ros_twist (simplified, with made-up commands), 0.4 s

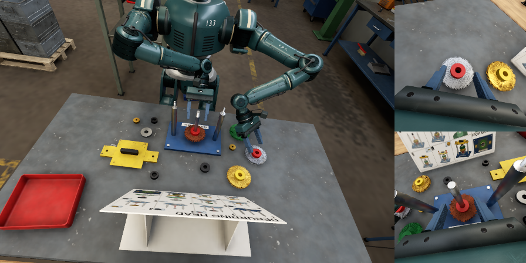R 399 56 125, 72 2 -69, 2 -100 0, 63. L 459 324 59, 50 52 -69, 72 -69 1, 63. Base. Camera 949 25 713, -63 5 -78, -7 99 12

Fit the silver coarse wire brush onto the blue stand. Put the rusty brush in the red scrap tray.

right_twist: {linear: {x: -0.010, y: 0.002, z: -0.057}, angular: {x: -0.01, y: 0.01, z: -0.01}}
right_gripper: {position: 0.063}
left_twist: {linear: {x: 0.000, y: 0.000, z: 0.000}, angular: {x: 0.00, y: 0.00, z: 0.00}}
left_gripper: {position: 0.063}
cmd_vel: {linear: {x: 0.000, y: 0.000}, angular: {z: 0.000}}
